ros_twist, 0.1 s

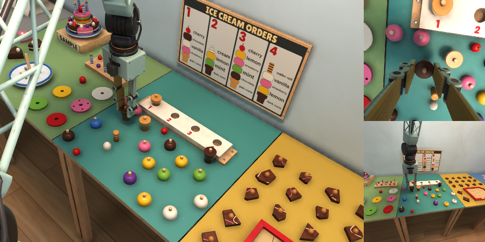R 686 414 81, 1 0 -100, 0 -100 0, 41. Camera 62 -288 883, 60 43 -67, 64 -76 9

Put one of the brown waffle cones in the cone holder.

twist: {linear: {x: 0.133, y: -0.107, z: 0.158}, angular: {x: 0.02, y: 0.04, z: 0.00}}
gripper: {position: 0.032}
